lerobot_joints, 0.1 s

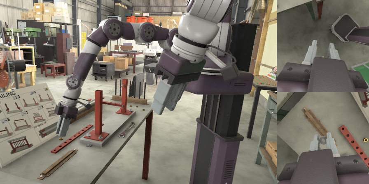R joints -15 83 -6 76 23 11 -38, 580 -35 134, 26 15 -95, 50 -86 0, 21. L joints 55 -8 61 83 23 55 -129, 295 401 393, 18 -31 -94, -85 -52 1, 32. Torso joints 886. Base. Camera 453 809 527, -22 -94 -24, -97 22 5
{"right_j1.pos": -14.6, "right_j2.pos": 82.6, "right_j3.pos": -5.9, "right_j4.pos": 75.9, "right_j5.pos": 23.2, "right_j6.pos": 11.4, "right_j7.pos": -37.7, "right_grip.pos": 23, "left_j1.pos": 55.3, "left_j2.pos": -7.5, "left_j3.pos": 60.7, "left_j4.pos": 82.9, "left_j5.pos": 23.0, "left_j6.pos": 55.1, "left_j7.pos": -129.0, "left_grip.pos": 34, "t1.pos": 886.1, "forward.pos": 0.0, "left.pos": 0.0, "turn_left.pos": 0.0}

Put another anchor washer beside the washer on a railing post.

{"right_j1.pos": -14.6, "right_j2.pos": 73.5, "right_j3.pos": -6.2, "right_j4.pos": 82.5, "right_j5.pos": 18.2, "right_j6.pos": 14.5, "right_j7.pos": -32.6, "right_grip.pos": 0, "left_j1.pos": 55.2, "left_j2.pos": -7.6, "left_j3.pos": 60.8, "left_j4.pos": 83.0, "left_j5.pos": 23.0, "left_j6.pos": 55.0, "left_j7.pos": -129.0, "left_grip.pos": 34, "t1.pos": 886.0, "forward.pos": 0.0, "left.pos": 0.0, "turn_left.pos": 0.0}
